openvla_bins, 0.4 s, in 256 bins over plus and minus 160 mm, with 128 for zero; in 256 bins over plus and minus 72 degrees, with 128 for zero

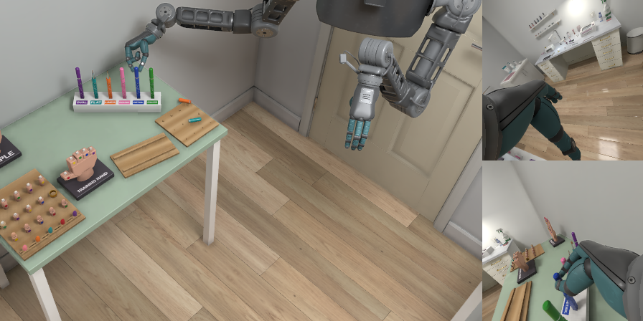R -366 -322 2049, 1 100 -8, -99 1 -10, 1, tips 16 35 124, 17 58 126, 6 44 66, -10 42 58. L 307 -85 1635, -7 65 76, 19 -74 65, 96, tips 15 12 123, 21 -106 124, 4 -106 125, -13 -107 122. Base. Camera 2301, 7 -65 -76

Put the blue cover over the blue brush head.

128 129 129 128 128 128 0 128 128 128 128 128 128 128 128 128 128 128 128 128 128 128 128 128 128 255 128 128 128 128 128 128 128 128 128 128 128 128 128 128 128
